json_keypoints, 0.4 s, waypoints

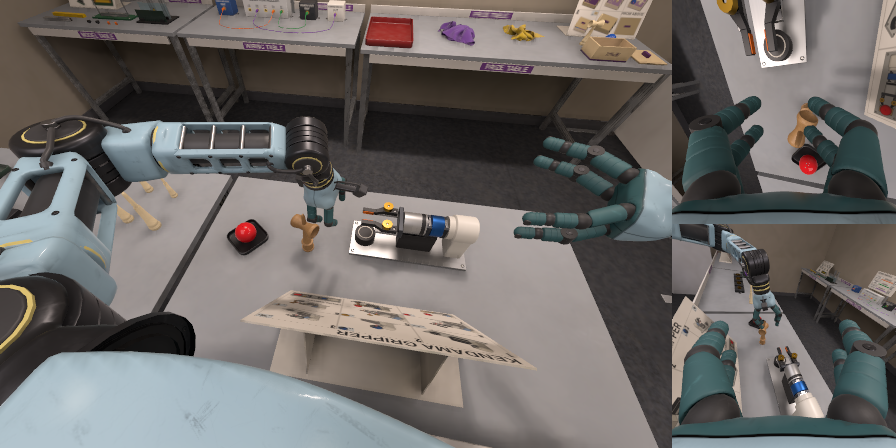R 455 -150 1223, 17 96 -20, 97 -13 21, 112, tips 19 -66 131, 19 66 131, -19 66 131, -19 -66 131. L 474 174 1021, 29 -4 -96, -96 -6 -29, 48, tips 19 32 131, 19 -32 131, -19 -32 131, -19 32 131. Base. Camera 122 26 1481, 55 21 -81, 36 -93 0
{"right": {"points": [434.6, -265.5, 1246.6, 391.5, -141.1, 1208.9, 519.1, -158.3, 1236.5], "thumb": [18.6, -65.9, 131.2], "index": [18.6, 65.7, 131.2], "middle": [-18.6, 65.7, 131.2], "ring": [-18.6, -65.7, 131.2]}, "left": {"points": [438.5, 179.2, 1136.0, 441.3, 172.3, 1011.6, 505.8, 176.2, 1031.2], "thumb": [18.7, 32.2, 130.6], "index": [18.6, -31.6, 131.0], "middle": [-18.6, -32.1, 131.2], "ring": [-18.6, 31.7, 131.2]}, "base": [0.0, 0.0, 0.000]}

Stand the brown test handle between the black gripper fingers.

{"right": {"points": [434.3, -264.6, 1246.9, 391.3, -140.3, 1209.0, 518.9, -157.5, 1236.8]}, "left": {"points": [392.3, 261.5, 1136.3, 411.2, 256.1, 1013.2, 471.0, 240.3, 1041.9], "thumb": [18.7, 32.4, 130.7], "index": [18.6, -31.7, 130.9], "middle": [-18.6, -32.4, 131.2], "ring": [-18.6, 32.5, 131.1]}, "base": [0.0, -0.1, 0.000]}
